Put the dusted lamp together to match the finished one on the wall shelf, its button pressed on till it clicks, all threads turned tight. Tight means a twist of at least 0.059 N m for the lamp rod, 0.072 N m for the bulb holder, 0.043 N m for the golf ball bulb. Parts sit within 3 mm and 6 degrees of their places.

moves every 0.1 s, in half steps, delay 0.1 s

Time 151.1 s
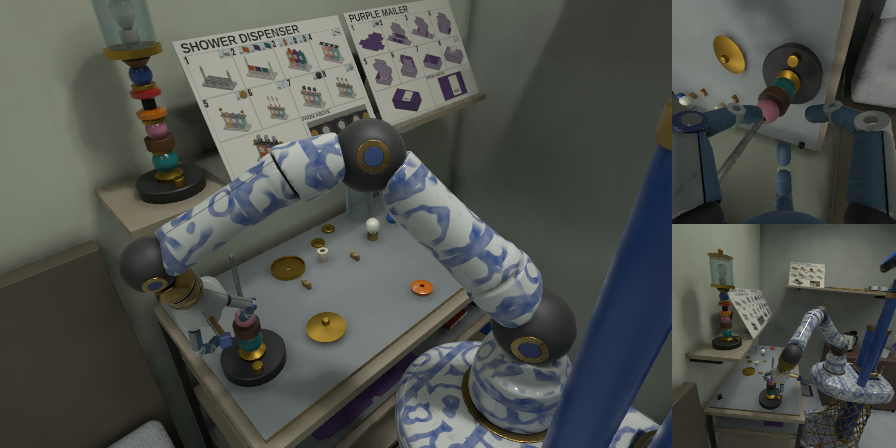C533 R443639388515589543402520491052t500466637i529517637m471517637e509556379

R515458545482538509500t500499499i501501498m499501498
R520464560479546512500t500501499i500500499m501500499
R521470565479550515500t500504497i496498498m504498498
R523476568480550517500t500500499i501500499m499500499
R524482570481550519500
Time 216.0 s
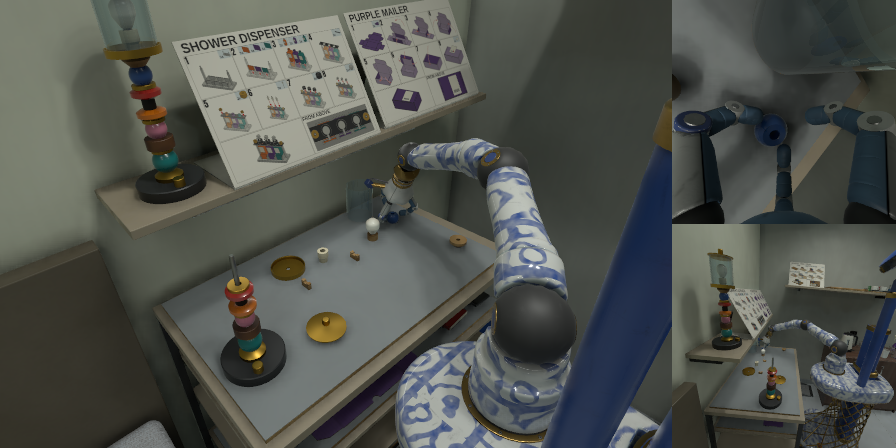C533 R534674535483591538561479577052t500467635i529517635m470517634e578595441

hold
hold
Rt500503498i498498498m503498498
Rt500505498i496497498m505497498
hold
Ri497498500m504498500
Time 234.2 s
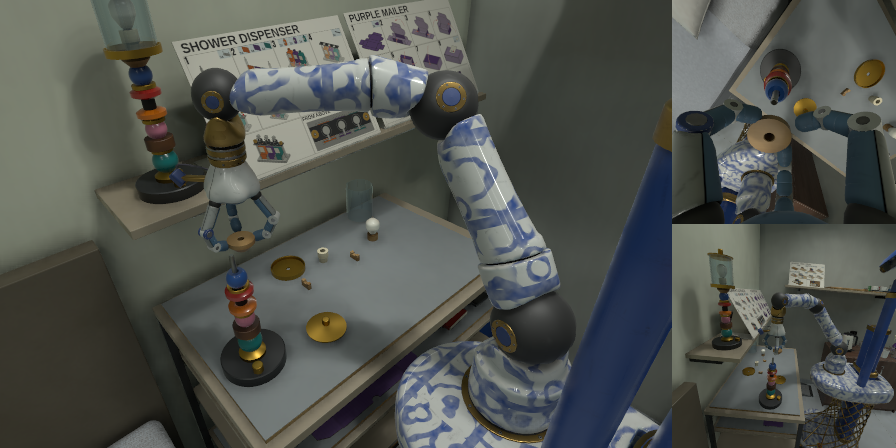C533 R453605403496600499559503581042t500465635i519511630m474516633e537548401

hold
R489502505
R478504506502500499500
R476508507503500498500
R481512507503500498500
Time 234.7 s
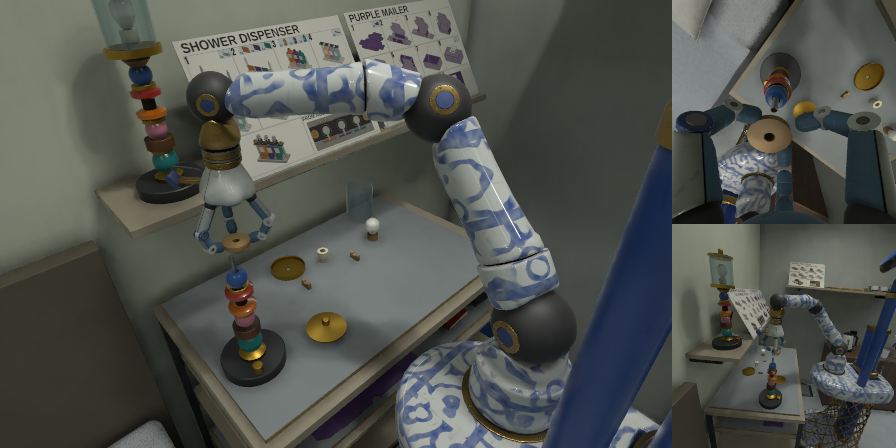C533 R450605404496600500559503581042t500465635i519511630m474516633e534550402

R490514503
R496516500
R500516500
R500516500
R501524502
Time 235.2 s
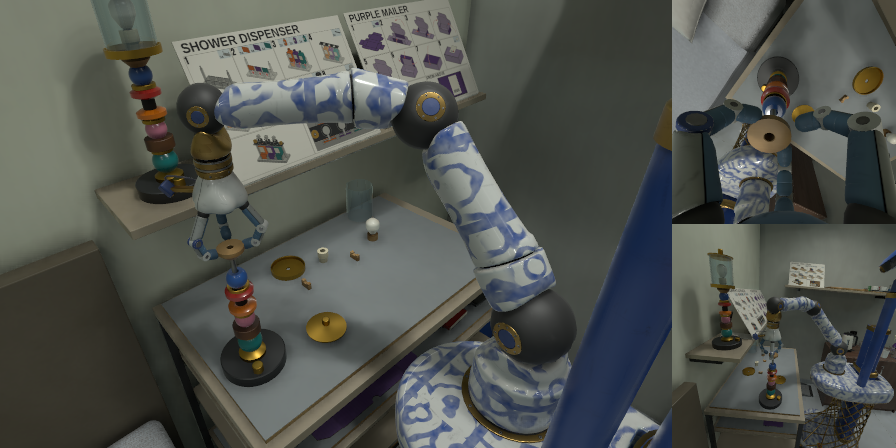C533 R447609405497600501559501581042t500465635i519511630m474516633e530552402

R501530502
R500530500
R502526499t500505498m504495498e500508512
R502514499t500502500m501498500e501506509
Rt500499501m499500500
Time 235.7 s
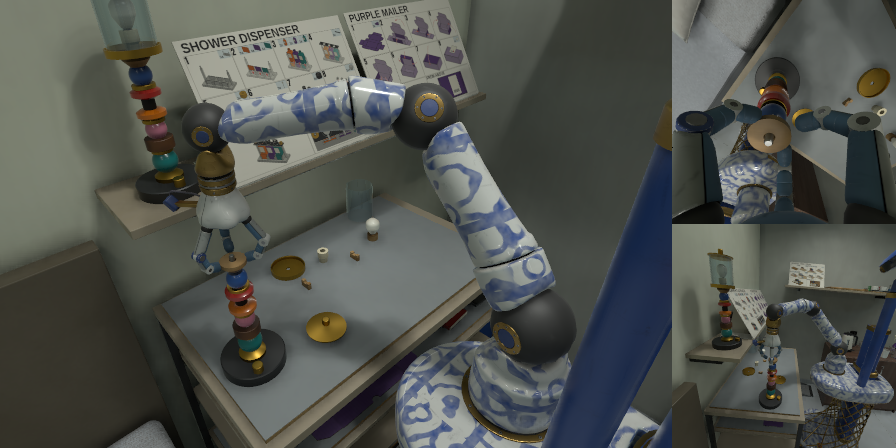C533 R447617405497600501559501581042t500465635i519511630m474516633e531553404

Rt500499502i501501500m499500500
Rt500499501i502501500m498500500
Rt500498503i503502500m498501502
Rt500495505i507504503m494503506
Rt500492508i512507511m492504509
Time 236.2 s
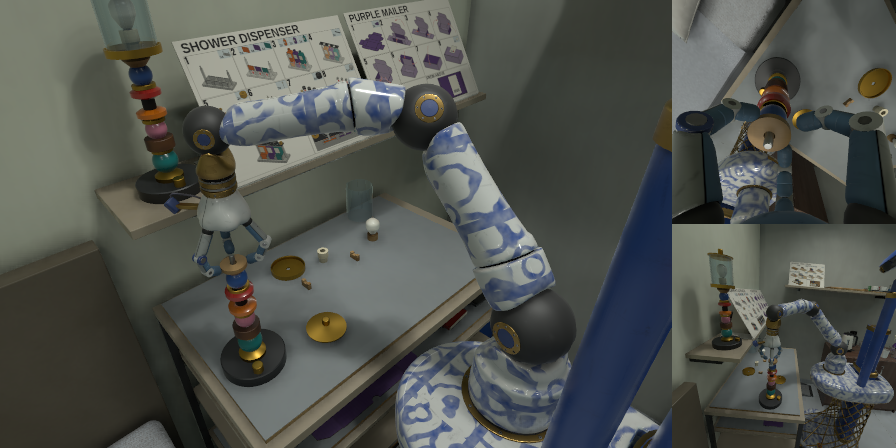C533 R447617405497600501559501581047t500462638i521512630m472517634e531553404

Rt500495505i511506510m495502506
Rt500502500i508504507
Rt500503498
Rt500503497i502501501
Rt500501498
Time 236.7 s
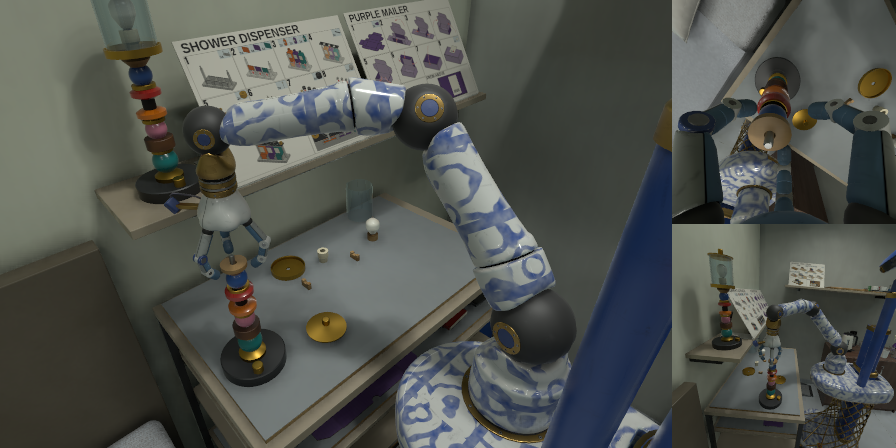C533 R447617405497600501559501581064t500459644i534519641m465521642e531553404

Rt500501499
hold
hold
R500486500t500495505i505503505m496502505
R500470500t500489505i510506505m491505505
R500450500t500485503i513508503m487507503
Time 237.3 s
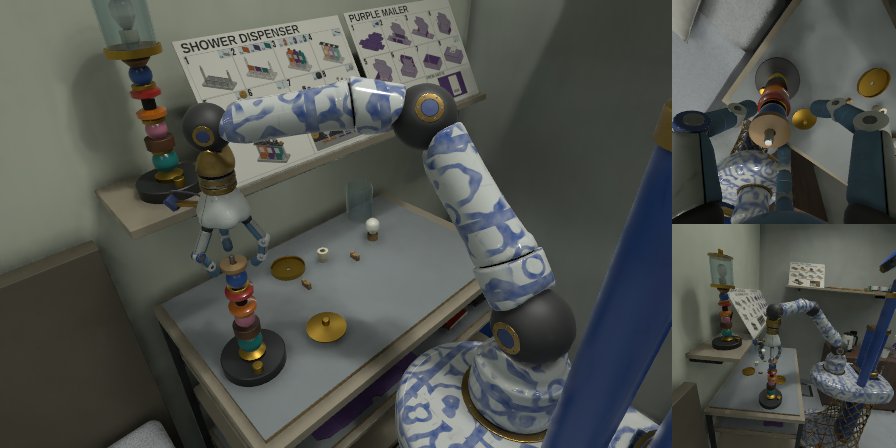C533 R447615405497600501559501581071t500456645i538522645m462522645e531553404

R504438502500502500500t500484501i514508501m486508501
R512448516502506503500t500483500i515509500m485509500
R523466530505512509500t500486500i513507500m487507500
R541488552509522511500e561470496
R555510567516528514500e576466491
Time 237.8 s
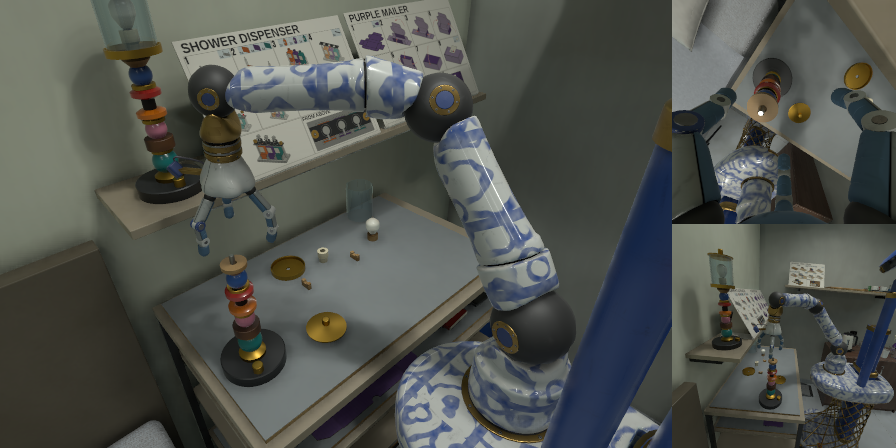C533 R451603410493600504564501576119t500432647i559534647m442534647e535549401

R562534575520526514500
R562552575523520512500
R552572567524508509500
R540590558523494507500e528490492
R524600555521484504500e511504514
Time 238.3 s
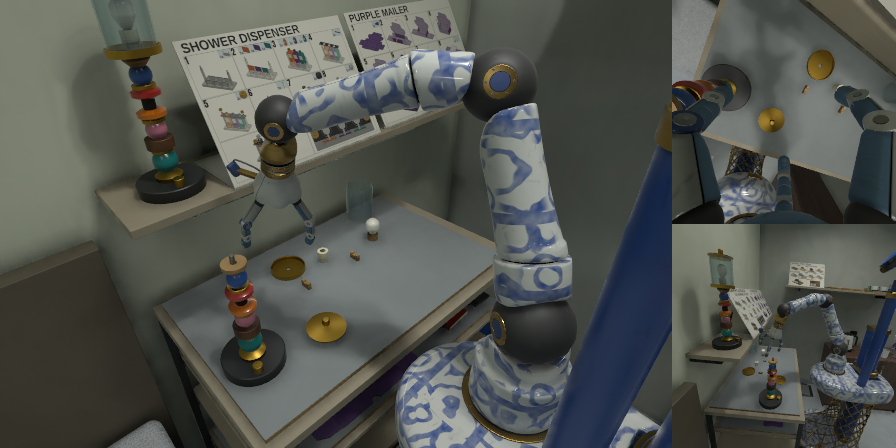C533 R466617430484595526576495564124t500430647i561535647m440535647e553540395

R513602556520480502500e493516530
R499598559519482500500e480528545
R491592566516484500500
R481586577513488499500
R475578583512492497500
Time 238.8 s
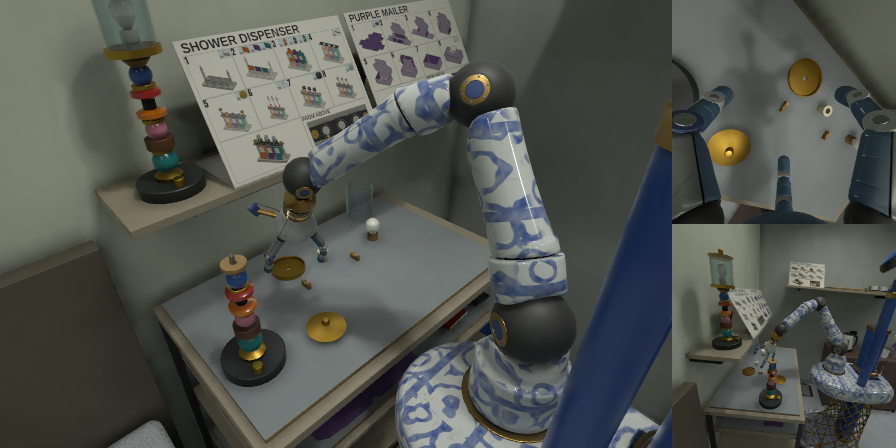C533 R468644448479590538566484574124t500430647i561535647m439535647e551546404

R471572588510494497500
R471570588510496497500e461568559
R476562580511498498500
R479552566509498499500
R481538546
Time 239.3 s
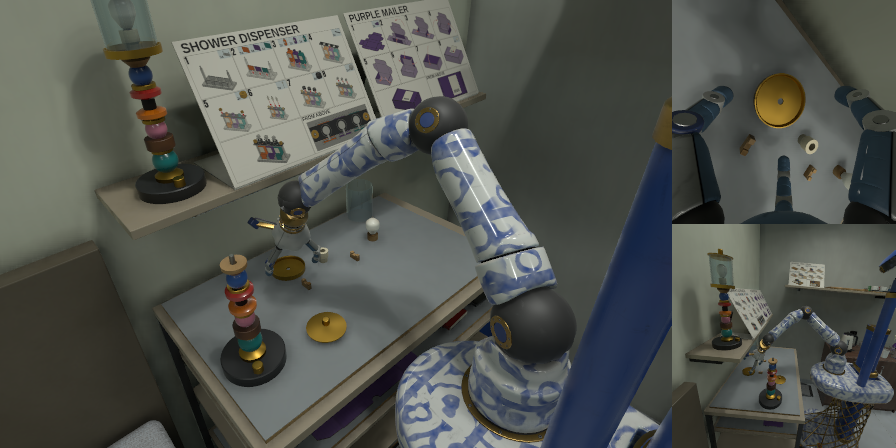C533 R461663471480588544562477575124t500430647i561535647m440535647e540563420

R486524532
R493510516
hold
hold
hold
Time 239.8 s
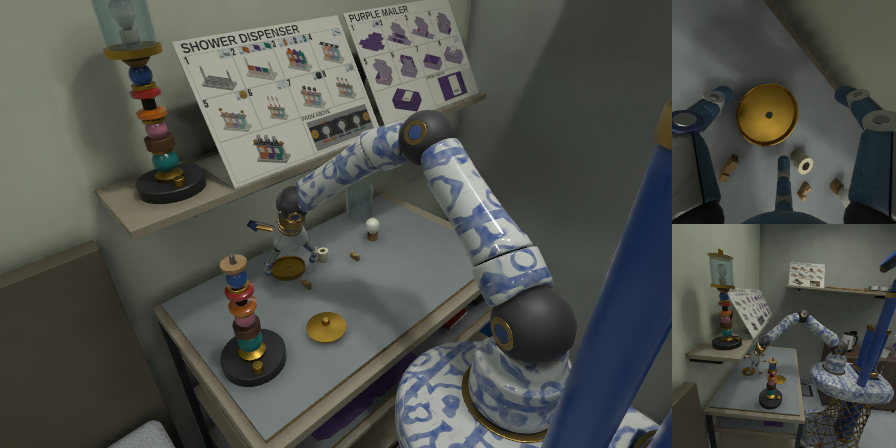C533 R459667476480587545562476575124t500430647i561535647m440535647e536569424

hold
R498500501
R496502505
R496504509
R496504509
R496504509
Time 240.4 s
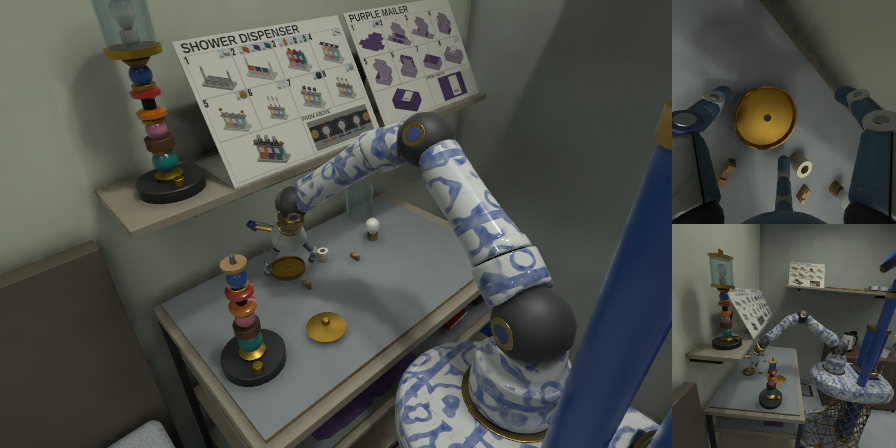C533 R458668478480587545562476575124t500430647i561535647m440535647e536570424

R496504509
R496504509
R498502508
R497504507
R497506507
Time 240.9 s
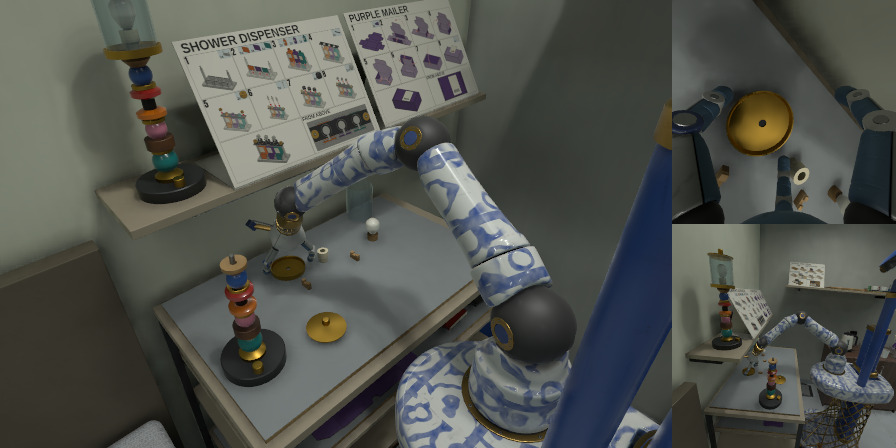C533 R457669480480587545562476575124t500430647i561535647m440535647e535572425

R499508505
R499508503
R499508503
R499510503
R500510500
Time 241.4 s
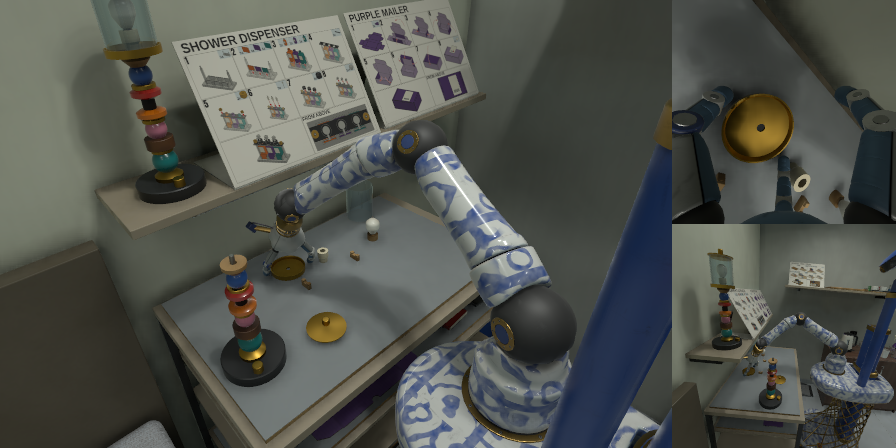C533 R457671481480587545562476575124t500430647i561535647m440535647e534574426

R499510498
R499510498
R500500500
hold
hold
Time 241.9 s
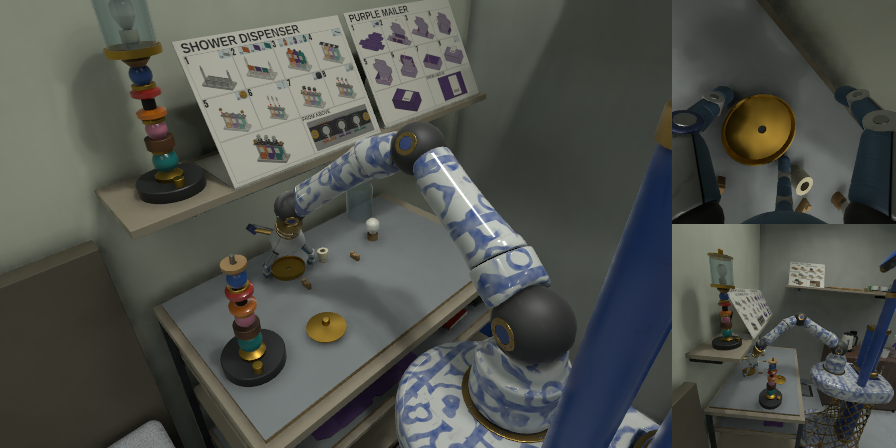C533 R457672481480587545562475574124t500430647i561535647m440535647e533575426

hold
Rm499500500
hold
Rt500503500i497499500m502498500
Rt500504500i496498501m504497501
Rt500509501i488494502m512493502
Rt500515501i480489501m520488501
Rt500514500i482489500m518489500
R500500500t500514500i485491499m517489499
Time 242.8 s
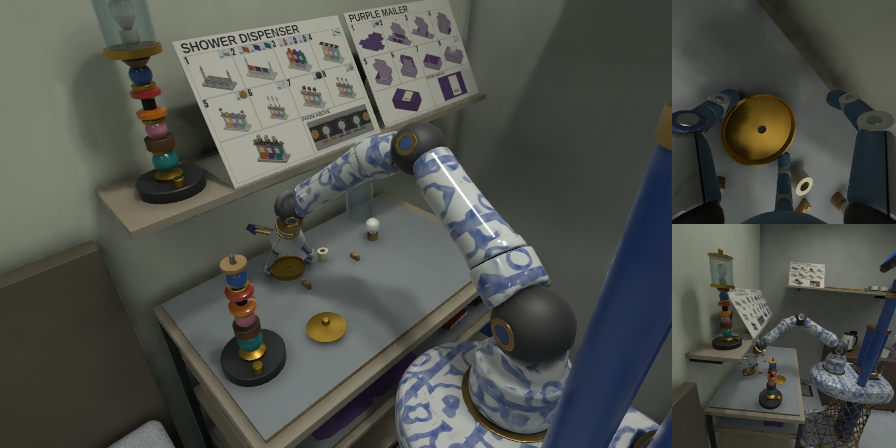C533 R457673481480587545562475575103t500438648i549529648m449531648e533575426

R500502500t500514500m514487500
Rt500516499i494497498m514485498
Rt500517499m513483498
Rt500520498i493496498m518480497
Rm519479497
